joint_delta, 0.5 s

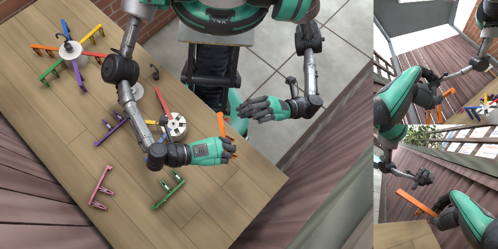R joints 59 20 -46 72 117 -77 -68, 489 44 207, -18 56 -81, -17 79 59, 9, tips 15 33 124, 21 58 125, 3 57 125, -10 40 66, -21 39 60. L joints -5 27 3 121 125 -59 -77, 381 91 233, 28 -88 -38, -9 37 -92, 28, tips 15 -25 124, 24 -68 126, 6 -68 126, -9 -40 66, -21 -39 60. Torso joints 305. Base. Camera 727 -47 1023, -35 -3 -94, -9 100 0

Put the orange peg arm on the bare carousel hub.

R565505448449443397465491t499511496i500495498m500494497r500500500l500500500 L500500500500500500500499t500500500i500500500m500500500r499500500l500500500 B500500500
